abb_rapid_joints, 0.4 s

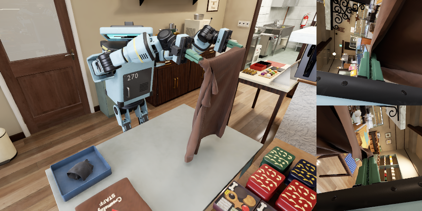R joints 120 17 -84 59 -140 60 148, 735 -157 1457, 98 -10 -19, 19 -1 98, 2. L joints 109 19 -63 63 32 -61 -47, 734 167 1455, 98 0 -18, -18 1 -98, 3. Torso joints 515. Base. Camera 1136 -710 1649, -65 56 -51, 66 76 0
T_ROB_R: MoveAbsJ [120.1,16.6,-84.4,58.8,-140.2,59.8,147.6], vmax, fine, tool0;
T_ROB_R: g_MoveTo 2.2;
T_ROB_L: MoveAbsJ [109.2,18.6,-62.7,62.8,32.0,-60.6,-46.8], vmax, fine, tool0;
T_ROB_L: g_MoveTo 2.6;
Set_torso [514.9];
Set_base [0.0,0.0,0.0];

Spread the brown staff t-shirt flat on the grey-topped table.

T_ROB_R: MoveAbsJ [120.5,17.4,-84.3,60.7,-140.6,60.8,148.4], vmax, fine, tool0;
T_ROB_R: g_MoveTo 0.0;
T_ROB_L: MoveAbsJ [109.2,19.4,-62.6,64.7,31.7,-61.6,-46.2], vmax, fine, tool0;
T_ROB_L: g_MoveTo 0.0;
Set_base [68.5,1.6,-0.1];
